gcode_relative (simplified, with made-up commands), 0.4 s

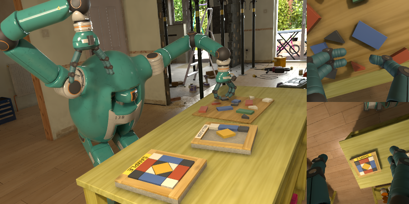R 357 -257 326, 0 0 -100, 0 100 0, 126, tips 0 -75 146, 12 74 147, -12 74 147. L 387 455 57, 0 -1 -100, -21 -98 1, 42, tips 0 30 129, 12 -29 131, -12 -29 131. Base. Camera 1192 -651 468, -76 59 -28, 64 76 -10

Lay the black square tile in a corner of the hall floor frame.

T2 G91 G1 X-56.0 Y77.7 Z-14.7 A0.1 B0.1 C-11.1 S42.1
